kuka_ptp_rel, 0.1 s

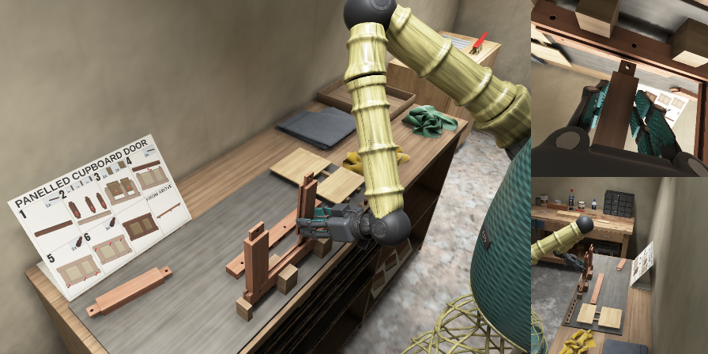R joints 124 7 47 137 -120 -95 -23, 586 -56 179, 76 -42 -50, 48 88 0, 44. Torso joints 680. Base. Camera 541 715 918, 17 -77 -61, -98 -21 0

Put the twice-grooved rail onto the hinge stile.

PTP_REL {A1 -0.46, A2 0.06, A3 -0.08, A4 -0.04, A5 -0.35, A6 -0.25, A7 0.10}
GRIP(34.5)
